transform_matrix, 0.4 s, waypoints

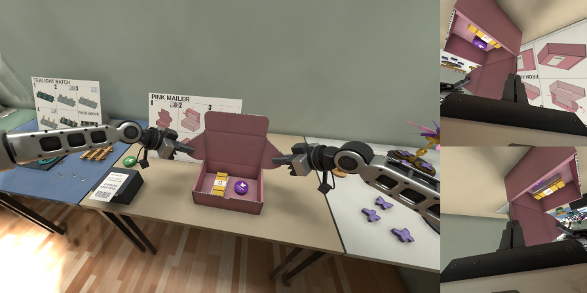R 512 -154 168, 53 56 -64, -73 68 0, 2. L 538 150 170, 43 -64 -64, 84 55 1, 2. Base. Head 5 41. Camera 124 7 557, 75 6 -66, 8 -100 0
right matrix: -0.433 -0.731 0.527 0.512 -0.465 0.682 0.564 -0.154 -0.772 -0.001 -0.636 0.168; gripper: 0.002
left matrix: -0.345 0.836 0.427 0.538 0.541 0.548 -0.637 0.150 -0.767 0.011 -0.642 0.170; gripper: 0.002
base: 0.000 0.000 0.000
head: 0.081 0.722

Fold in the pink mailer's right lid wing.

right matrix: -0.539 -0.550 0.638 0.502 -0.351 0.835 0.424 -0.145 -0.766 0.004 -0.643 0.167; gripper: 0.000
left matrix: -0.466 0.690 0.554 0.526 0.438 0.724 -0.533 0.141 -0.768 -0.006 -0.640 0.170; gripper: 0.000
base: 0.001 0.000 0.000
